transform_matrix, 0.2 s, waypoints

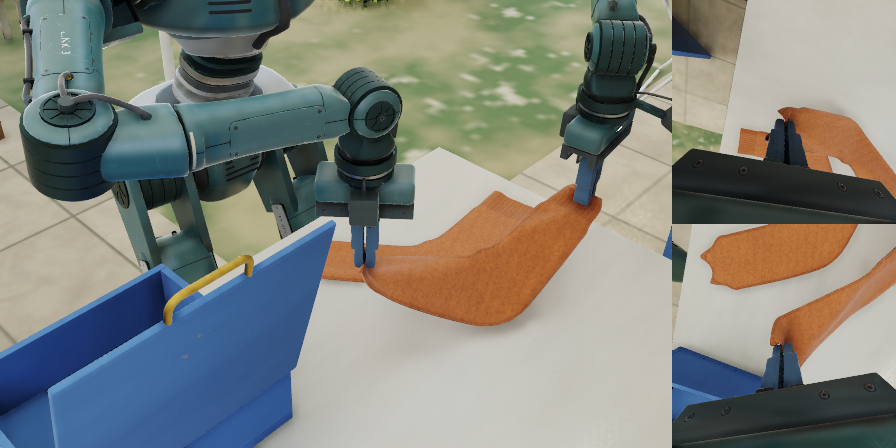R 416 -76 128, 1 1 -100, 69 72 2, 3. L 502 235 130, 0 0 -100, 22 -98 0, 3. Base. Camera 996 -594 768, -62 50 -61, 63 78 0
right matrix: -0.722 0.692 0.014 0.416 0.692 0.722 0.012 -0.076 -0.002 0.018 -1.000 0.128; gripper: 0.003
left matrix: 0.976 0.217 0.001 0.502 0.217 -0.976 -0.001 0.235 0.000 0.001 -1.000 0.130; gripper: 0.003
base: 0.000 0.000 0.000

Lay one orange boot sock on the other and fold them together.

right matrix: -0.710 0.704 0.003 0.384 0.704 0.710 -0.002 -0.076 -0.003 0.001 -1.000 0.140; gripper: 0.000
left matrix: 0.980 0.200 0.001 0.474 0.200 -0.980 -0.001 0.233 0.000 0.001 -1.000 0.141; gripper: 0.002
